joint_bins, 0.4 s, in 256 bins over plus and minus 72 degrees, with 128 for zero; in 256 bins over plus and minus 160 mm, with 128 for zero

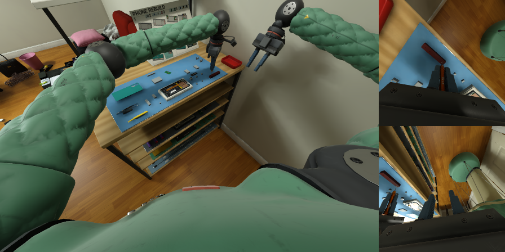R joints 62 78 -54 111 -63 95 -80, 614 -455 157, -20 46 -86, -91 -41 0, 34. L joints 86 -5 -85 70 83 -93 -50, 778 -322 80, 0 0 -100, -81 58 0, 12. Torso joints 580. Base. Camera 131 -25 506, 54 -13 -83, -24 -97 0

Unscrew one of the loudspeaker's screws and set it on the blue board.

128 128 128 128 128 128 128 80 128 128 128 128 128 128 128 1 128 128 128 128
